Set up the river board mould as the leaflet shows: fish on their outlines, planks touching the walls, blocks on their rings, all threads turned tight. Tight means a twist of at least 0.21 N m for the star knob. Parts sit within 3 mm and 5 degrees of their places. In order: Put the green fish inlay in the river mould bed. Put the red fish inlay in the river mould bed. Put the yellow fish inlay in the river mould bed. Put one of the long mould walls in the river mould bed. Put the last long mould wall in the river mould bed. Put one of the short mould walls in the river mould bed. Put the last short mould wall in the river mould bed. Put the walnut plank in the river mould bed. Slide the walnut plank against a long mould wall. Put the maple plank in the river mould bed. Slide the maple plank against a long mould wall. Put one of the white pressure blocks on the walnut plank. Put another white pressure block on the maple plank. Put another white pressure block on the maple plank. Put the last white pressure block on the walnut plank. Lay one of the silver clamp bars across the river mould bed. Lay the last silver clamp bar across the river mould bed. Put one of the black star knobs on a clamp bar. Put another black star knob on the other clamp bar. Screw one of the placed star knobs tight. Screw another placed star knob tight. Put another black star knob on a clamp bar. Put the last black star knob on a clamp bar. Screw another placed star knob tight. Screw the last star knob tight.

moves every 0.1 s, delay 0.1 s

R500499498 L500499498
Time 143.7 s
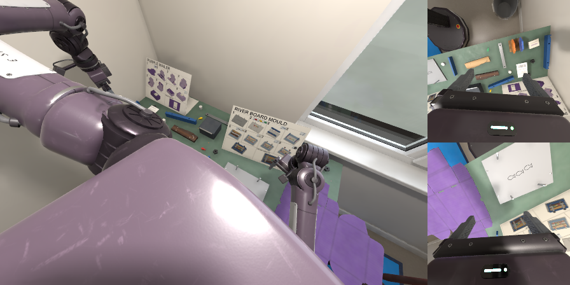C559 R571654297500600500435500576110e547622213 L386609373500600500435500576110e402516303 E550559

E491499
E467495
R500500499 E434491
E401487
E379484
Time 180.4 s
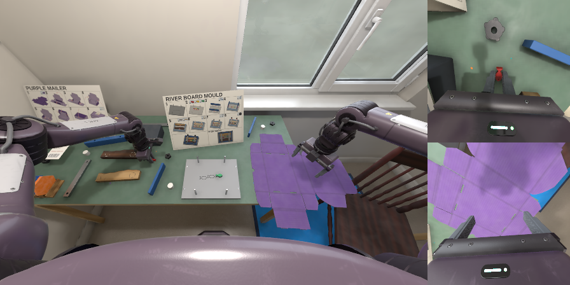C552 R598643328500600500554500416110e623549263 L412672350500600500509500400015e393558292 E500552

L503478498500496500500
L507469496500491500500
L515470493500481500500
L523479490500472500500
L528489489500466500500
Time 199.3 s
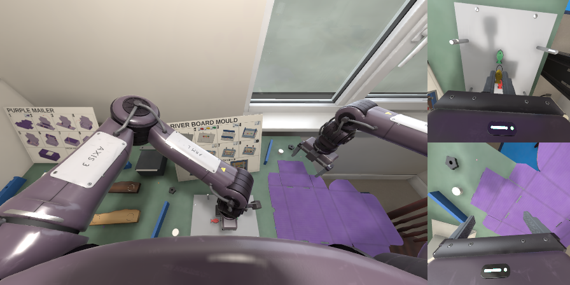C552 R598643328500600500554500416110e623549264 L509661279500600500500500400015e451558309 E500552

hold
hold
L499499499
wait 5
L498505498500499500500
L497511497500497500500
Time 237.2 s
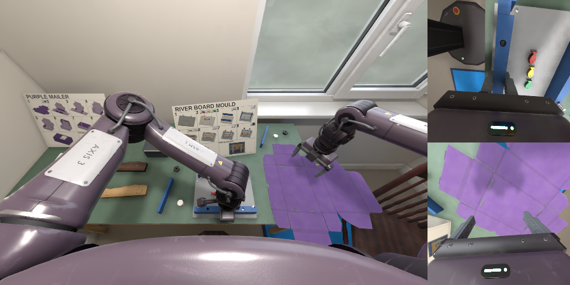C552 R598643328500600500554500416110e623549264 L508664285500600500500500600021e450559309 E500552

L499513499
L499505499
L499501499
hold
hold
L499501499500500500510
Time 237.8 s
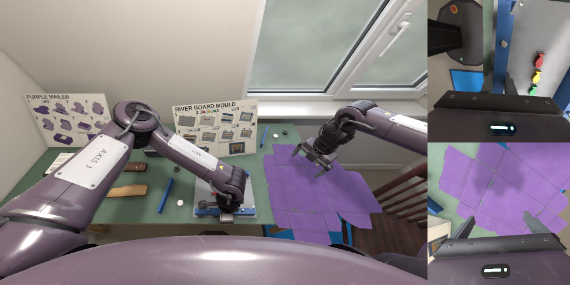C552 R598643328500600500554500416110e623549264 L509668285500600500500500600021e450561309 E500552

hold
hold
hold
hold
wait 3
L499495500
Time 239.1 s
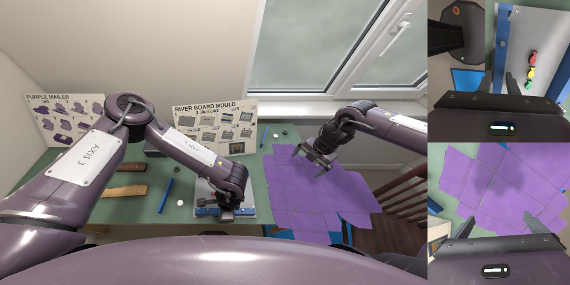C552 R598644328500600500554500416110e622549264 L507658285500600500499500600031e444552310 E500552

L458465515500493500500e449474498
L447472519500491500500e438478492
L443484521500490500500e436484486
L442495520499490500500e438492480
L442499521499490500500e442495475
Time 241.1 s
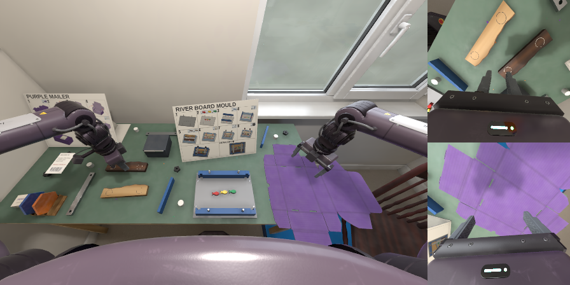C552 R598643328500600500554500416110e624549264 L396643327500600500436500576031e372545263 E500552

hold
hold
hold
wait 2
L501499499
hold
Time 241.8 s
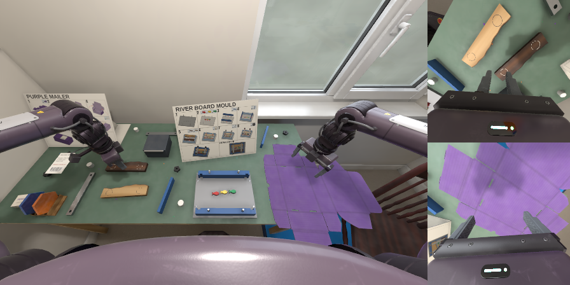C552 R598643328500600500554500416110e623549264 L395643327500600500435500576031e372545263 E500552

hold
hold
B503500500
B511500500
B523500500
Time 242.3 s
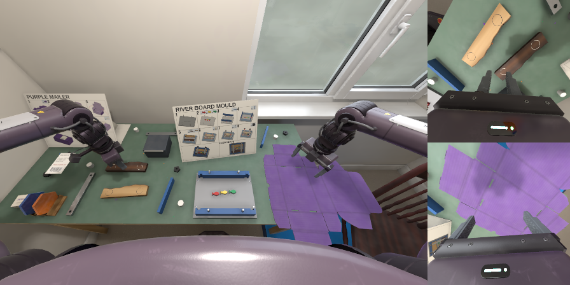C552 R598643329500600500554500416110e623549265 L395643328500600500435500576031e372545265 E500552

B534500500
B540499500
B541499500
L501499498 B537500501
B530500501
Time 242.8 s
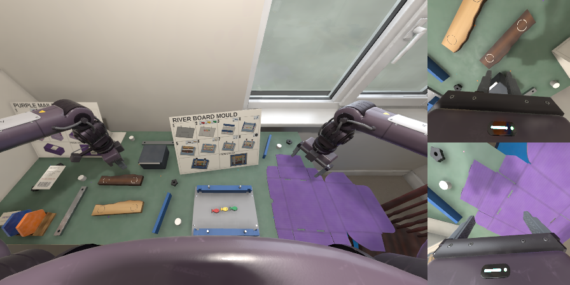C553 R598644328500600499554499416110e623549262 L395643327500600499435501576031e372545262 E500552

B520500500
hold
hold
hold
hold
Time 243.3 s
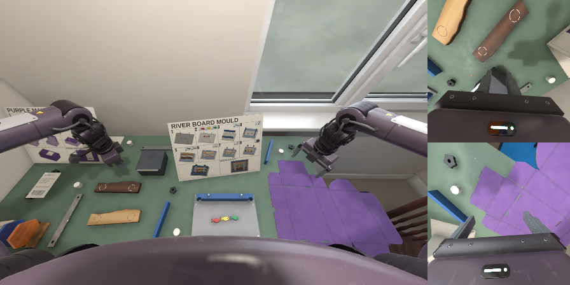C552 R598643328500600500554500416110e624549263 L395643327500600500435500576031e372545263 E500552

hold
hold
hold
hold
hold
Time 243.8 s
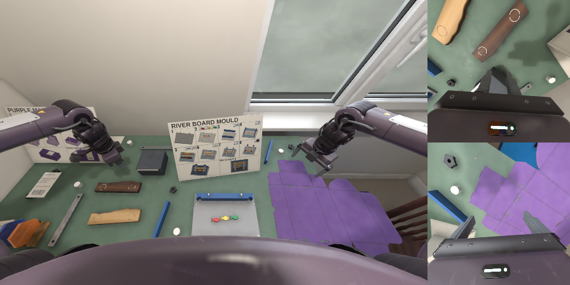C552 R598644328500600500554500416110e623549263 L395643327500600500435500576031e372545263 E500552

R498495502500499500460
R494489508500496500460
R486477521501490500460
R478466533500485500500e482480533
R471464542500481500460e471470544
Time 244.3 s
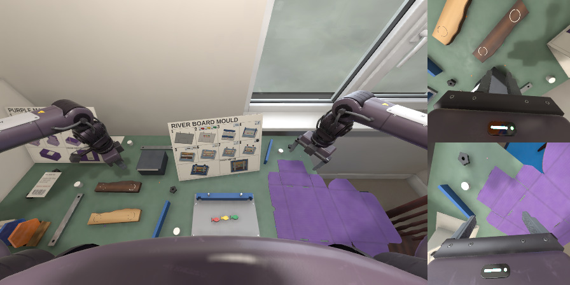C552 R592634337500600500565500424090e619545272 L395643328500600500435500576031e372545264 E500552

R468468548500478500460e463470547
R468482549500477500460
R470498546500479500462
R476517536500483500500
R483530526501488500500 L501499499
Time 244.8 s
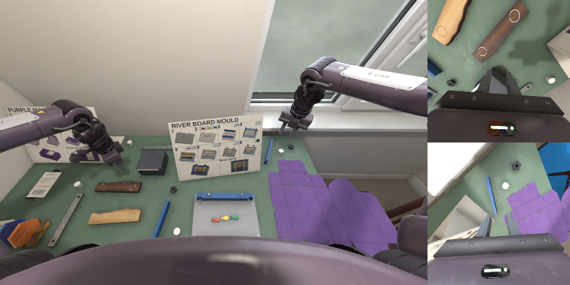C552 R576629362500600499589500455024e599538294 L395643327500600500435500576031e372545263 E500552

R491537514501493500500
R497539505501497500500
R500540500501499500500
R501538499
R501533499
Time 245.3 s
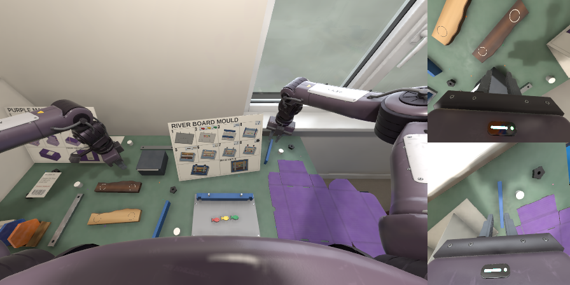C552 R573650367500600500592500461024e591549301 L395643327500600500435500576031e372545263 E500552

R501526499
R501517498
R500508498
hold
hold
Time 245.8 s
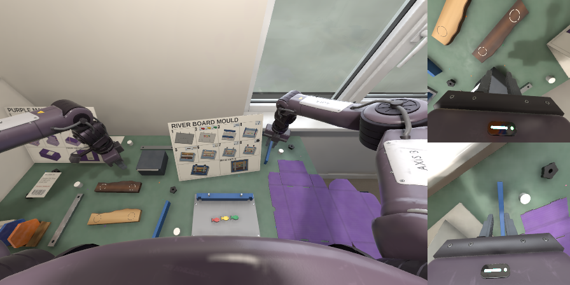C552 R573658366500600500592500461024e590554302 L395643327500600500435500576031e372545263 E500552

R501499499
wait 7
R501499498
hold
hold
hold
hold
hold
hold
R503505495500501500500
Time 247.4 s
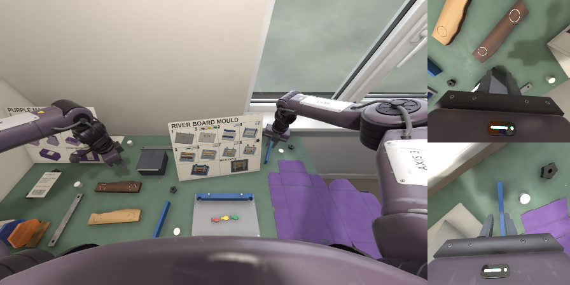C552 R573658366500600500592500461024e590554301 L395643327500600500435500576031e372545263 E500552

R505511492
R504515493
R502517496
R501516499
R500514499
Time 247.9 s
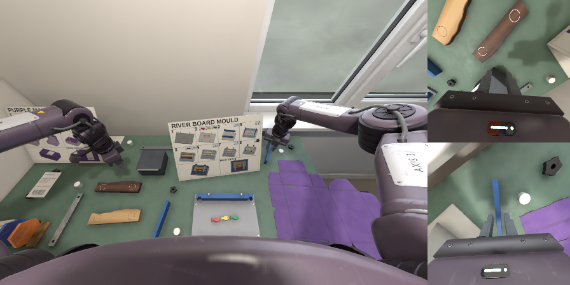C552 R575666364500600500592500460024e589558301 L395643327500600500435500576031e372545263 E500552

R500509499
R501504498
R500501499
hold
hold
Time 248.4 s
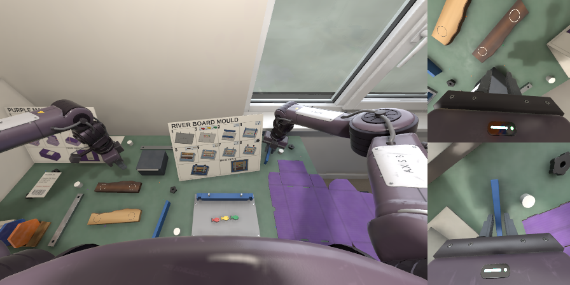C552 R575669365500600500592500460024e588560302 L395643327500600500435500576031e372545263 E500552

R501499498500500500476
hold
hold
hold
hold
hold
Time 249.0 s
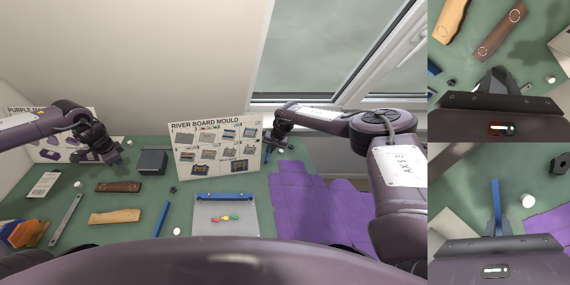C552 R575669364500600500592500460011e589560302 L395643327500600500435500576031e372545263 E500552

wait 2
R500494499
R500488499
R501475499
R501463497
R500456489
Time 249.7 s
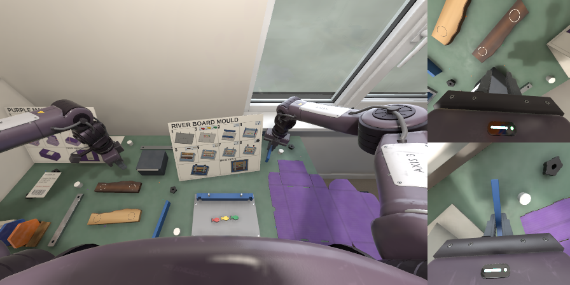C552 R575659364500600500592500460011e592554300 L395643327500600500435500576031e372545263 E500552

R500455479
R501463465
R501473455
R501486455e526491474
R501495463e518496480
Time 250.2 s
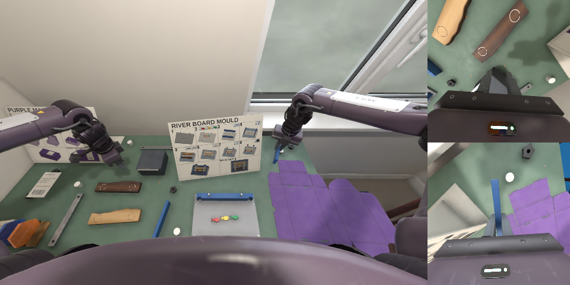C552 R575642347500600501592500460011e609544286 L395643328500600500435500576031e372545263 E500552

R501500475e510499488
R500500488
R500499495
R500499498
hold
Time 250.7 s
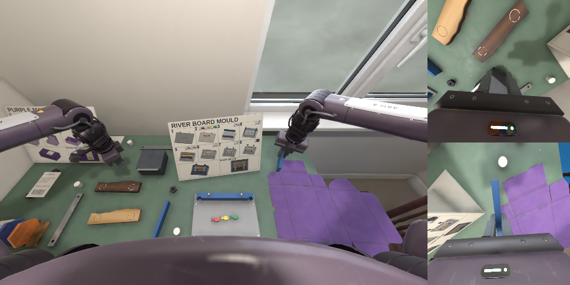C552 R575642340500600500592500460011e612543282 L395643328500600500435500576031e372545263 E500552

hold
B499500500
B491499500
B478498500
B463498500
B452497500
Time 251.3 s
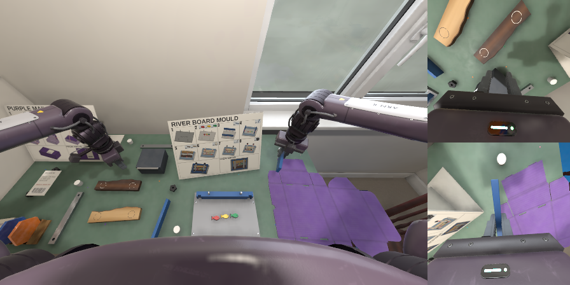C553 R575642338500600499592500460011e613543277 L395643326500600499435501576031e372545257 E500552

B446497501
B446497501
B451497500
B462497500
B476498500
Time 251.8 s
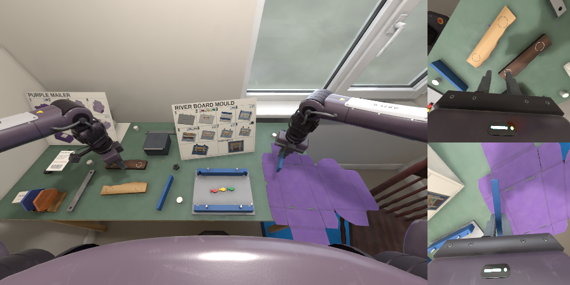C552 R575641341500600501592500460011e612544283 L395642328500600500435500576031e372545264 E500552

hold
hold
hold
hold
hold
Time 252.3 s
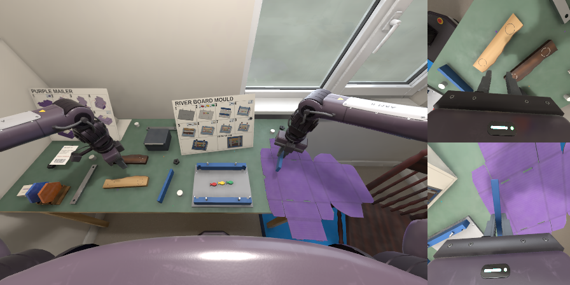C552 R575642340500600499592500460011e612543282 L395643328500600499435501576031e372545262 E500552

hold
hold
hold
hold
hold
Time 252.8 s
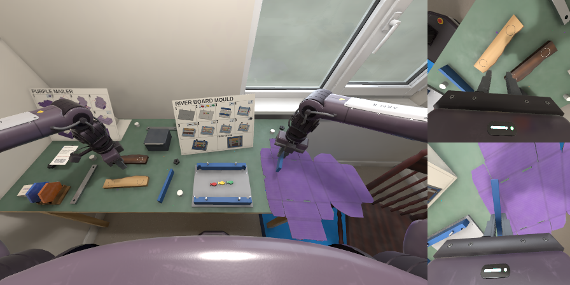C552 R575642340500600500592500460011e612543283 L395643328500600500435500576031e372545263 E500552

R497499496500499500500
R491498493500497500500
R479499487500494500500
R465499480500490500500
R454500474500487500500
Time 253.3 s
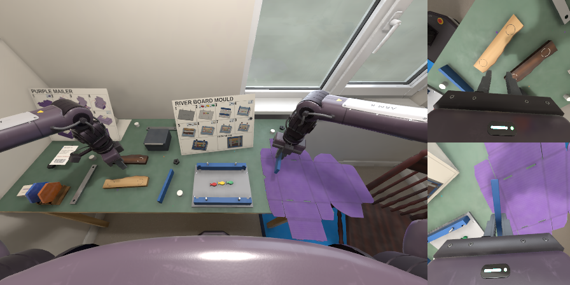C552 R568642336500600500594500467011e611543284 L395643328500600500435500576031e372545263 E500552

R448502470500485500500
R448510469500485500500e479502522
R451518471500486501500e476505524
R460524476500488501500
R471524482500491501500
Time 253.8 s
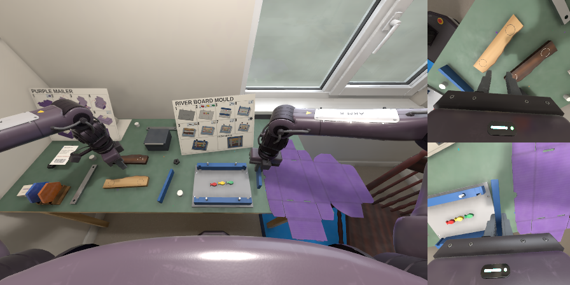C552 R541648321500600500600500493011e600546295 L395643328500600500435500576031e372545263 E500552

R483517489500495501500
R493508495500498500500
R499502498500499500500
R501500499
hold
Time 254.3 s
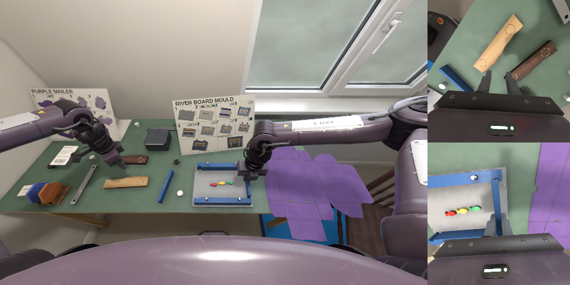C552 R535655317500600500600500500011e596549298 L395643328500600500435500576031e372545263 E500552

R501499499
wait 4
R501501499
R501502500
R501504500
R501505499
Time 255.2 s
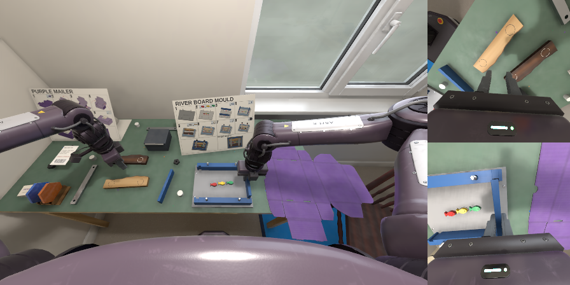C552 R535655317500600500600500500011e596550298 L395643328500600500435500576031e372545263 E500552

R501505498
R500504499
R500502499
hold
R501499499501501500500
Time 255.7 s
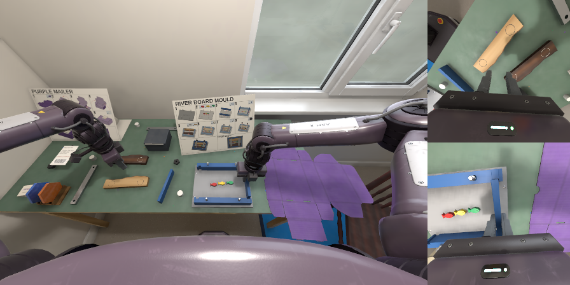C552 R535658317500600500600500500011e596551298 L395643328500600500435500576031e372545263 E500552

hold
hold
R500507499
R500514499
R501518499
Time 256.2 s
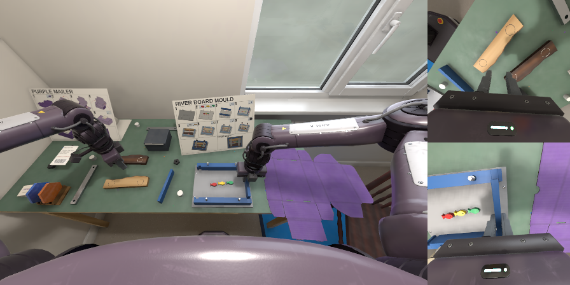C552 R534660317500600500600500500011e595553299 L395643328500600500435500576031e372545263 E500552

R501518499
R501512499
R501505499
R501501499
hold
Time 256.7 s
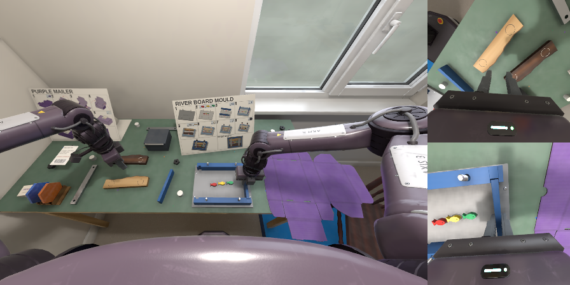C552 R535666317500600500600500500011e594556299 L395643328500600500435500576031e372545263 E500552

hold
R501500499500500500511
hold
hold
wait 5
R501496499 L502499498500502500492
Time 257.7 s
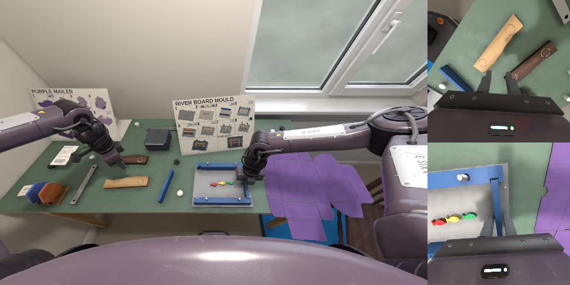C552 R535667317500600500600500500022e594556299 L395643328500600500435500576031e372545263 E500552

R501490499 L505499498501506500500
R502478500e504486498 L511499496501515500500e501501502
R505467500e508480495 L516498494500524500500e503500506
R515461501e517478487 L521498493500532501500e503496507
R528460503e525478479 L525499492500537501500e504495509
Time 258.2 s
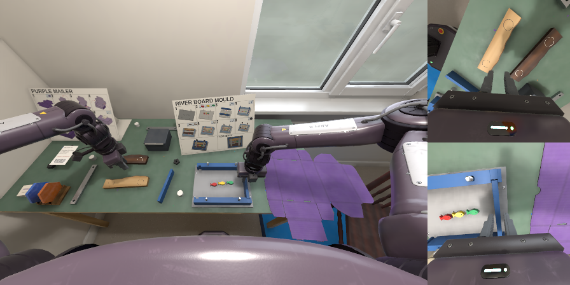C552 R536655317500600500600500500022e599548296 L401643326500600500459500591023e373544264 E500552

R543468505e531483471 L526499491500538500500e505496510
R553479507e533490466 L526499491500538500500e504497509
R558490508e530497465 L525499492500538500500e503502508
R560497509500500500500e526501466 L524499492500538500500
R560500509e521503469 L524500492500538500500
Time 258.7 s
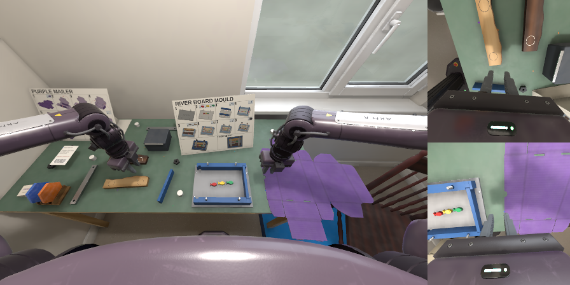C552 R562643322500600500600500500022e616543277 L414643322500600500531500595023e374544268 E500552

R559500509e517503472 L525499491500538500500
R557499508e513504476 L525499491500538500500
R552499507e508504484 L524499492500538500500
R542500506e505502490 L524502492500538500500e509499515
R530500504e502500495 L524507492500538499500e509507515
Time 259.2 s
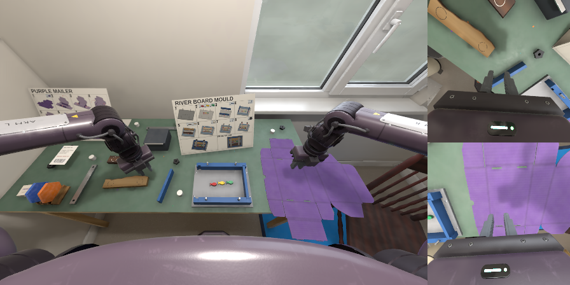C552 R592643327500600500600500500022e623545265 L427643318499600500587500550023e378542275 E500552

R517499502 L522518492500536499500
R507498501 L521526492500534500500e513515520
R502499500 L517529493500528500500e511518517
L513526495500521500500
L507516497501512499500
